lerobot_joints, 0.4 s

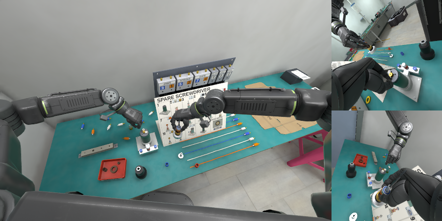R joints 90 42 -111 114 97 -34 -2, 404 -29 219, -23 8 -97, 34 94 0, 14, tips 13 25 104, 19 51 105, 4 52 105, -9 36 47, -18 35 43. L joints 75 56 -99 101 114 -53 -73, 432 174 162, 1 0 -100, 22 98 0, 0, tips 13 -31 104, 13 -48 105, 5 -37 53, -9 -36 47, -19 -35 43. Torso joints 787. Base. Head 4 52. Camera 129 6 700, 61 5 -79, 8 -100 0
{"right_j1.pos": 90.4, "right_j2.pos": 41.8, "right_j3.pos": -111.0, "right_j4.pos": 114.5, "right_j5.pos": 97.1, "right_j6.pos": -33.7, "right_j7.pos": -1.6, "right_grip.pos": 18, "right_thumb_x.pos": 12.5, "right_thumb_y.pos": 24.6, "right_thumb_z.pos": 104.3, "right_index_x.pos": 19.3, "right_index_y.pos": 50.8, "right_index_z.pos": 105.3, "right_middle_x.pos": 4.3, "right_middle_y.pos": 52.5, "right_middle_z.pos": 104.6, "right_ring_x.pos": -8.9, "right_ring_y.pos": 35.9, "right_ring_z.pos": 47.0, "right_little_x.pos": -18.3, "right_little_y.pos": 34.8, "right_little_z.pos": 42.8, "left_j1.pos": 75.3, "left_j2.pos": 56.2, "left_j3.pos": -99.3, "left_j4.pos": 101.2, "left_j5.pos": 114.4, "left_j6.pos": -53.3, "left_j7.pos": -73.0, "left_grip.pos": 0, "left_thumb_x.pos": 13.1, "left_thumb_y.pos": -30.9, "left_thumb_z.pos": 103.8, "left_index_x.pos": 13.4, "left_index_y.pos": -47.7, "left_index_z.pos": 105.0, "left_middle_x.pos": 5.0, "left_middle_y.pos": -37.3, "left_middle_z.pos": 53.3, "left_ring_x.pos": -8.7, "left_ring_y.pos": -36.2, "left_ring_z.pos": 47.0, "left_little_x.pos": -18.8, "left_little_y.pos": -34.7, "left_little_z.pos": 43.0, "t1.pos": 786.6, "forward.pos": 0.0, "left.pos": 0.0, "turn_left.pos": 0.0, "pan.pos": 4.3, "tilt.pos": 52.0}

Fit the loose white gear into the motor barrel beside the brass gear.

{"right_j1.pos": 90.5, "right_j2.pos": 41.8, "right_j3.pos": -111.0, "right_j4.pos": 114.6, "right_j5.pos": 97.1, "right_j6.pos": -33.7, "right_j7.pos": -1.5, "right_grip.pos": 0, "right_thumb_x.pos": 14.8, "right_thumb_y.pos": 49.1, "right_thumb_z.pos": 95.0, "right_index_x.pos": 17.4, "right_index_y.pos": 37.6, "right_index_z.pos": 100.2, "right_middle_x.pos": 4.2, "right_middle_y.pos": 40.4, "right_middle_z.pos": 98.9, "right_ring_x.pos": -9.0, "right_ring_y.pos": 36.1, "right_ring_z.pos": 46.7, "right_little_x.pos": -17.8, "right_little_y.pos": 34.0, "right_little_z.pos": 43.4, "left_j1.pos": 73.5, "left_j2.pos": 52.2, "left_j3.pos": -99.6, "left_j4.pos": 101.4, "left_j5.pos": 113.4, "left_j6.pos": -55.8, "left_j7.pos": -77.3, "left_grip.pos": 0, "left_thumb_x.pos": 14.1, "left_thumb_y.pos": -35.9, "left_thumb_z.pos": 102.8, "left_index_x.pos": 13.4, "left_index_y.pos": -43.7, "left_index_z.pos": 104.0, "left_middle_x.pos": 6.0, "left_middle_y.pos": -37.3, "left_middle_z.pos": 53.3, "left_ring_x.pos": -8.8, "left_ring_y.pos": -36.3, "left_ring_z.pos": 46.8, "left_little_x.pos": -18.6, "left_little_y.pos": -34.7, "left_little_z.pos": 42.9, "t1.pos": 786.6, "forward.pos": 0.0, "left.pos": 0.0, "turn_left.pos": 0.0, "pan.pos": 4.4, "tilt.pos": 52.0}
